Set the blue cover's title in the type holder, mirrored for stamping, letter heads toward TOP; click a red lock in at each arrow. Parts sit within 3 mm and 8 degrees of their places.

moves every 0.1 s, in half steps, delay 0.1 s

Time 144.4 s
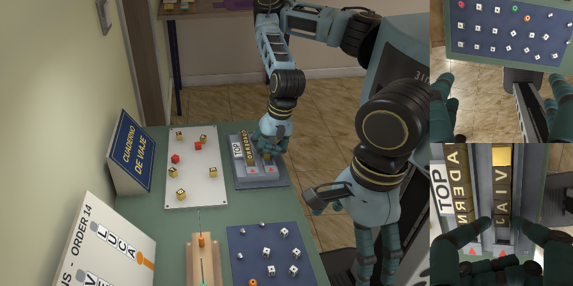C539 R534641416487599499599513509023t519480631i519520631m481481581r481512605e538567491 L549602317500600500478500597112t519566631i519434631m481434631r481566631e608555269

R458470487499496496500
R424482475500492492500
R391494465501490490500
R373504458502488488500
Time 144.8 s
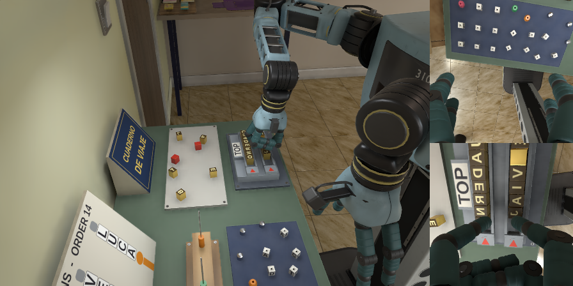C539 R525637414491600499599509512023t519480631i519520631m481481581r481512605e536566487 L549602317500600500478500597112t519566631i519434631m481434631r481566631e608555269

R367520456502488488500e459508427
R371534457501488490500e461516421
R399540468500490494500e469520430
R433538480
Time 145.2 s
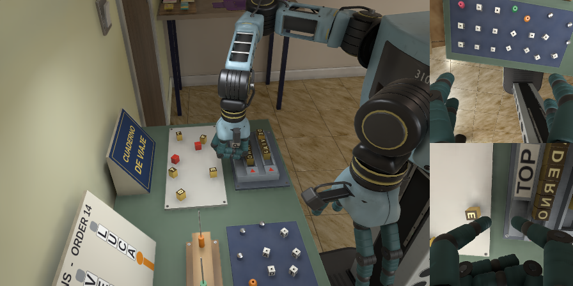C539 R502641406500600500598500519023t519480631i519520631m481481581r481512605e529568474 L549602317500600500478500597112t519566631i519434631m481434631r481566631e608555269

R467524490500496500500
R488512498
hold
hold
